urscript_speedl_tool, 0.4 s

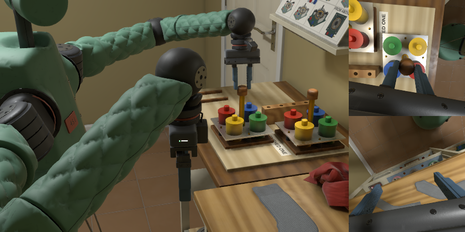R 1 478 755, 0 100 0, -1 0 100, 110. L 204 567 1441, 1 97 -23, -100 0 -4, 32. Base. Camera 1603, -1 42 91, 100 4 0

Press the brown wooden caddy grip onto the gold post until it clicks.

speedl(in_tool([0.000, 0.001, 0.000, 0.00, 0.00, 0.00]), a=5) # right
rq_move(0) # right
speedl(in_tool([-0.002, -0.001, -0.002, 0.00, 0.00, 0.00]), a=5) # left
rq_move(142) # left
set_base([0.000, 0.000, 0.000])
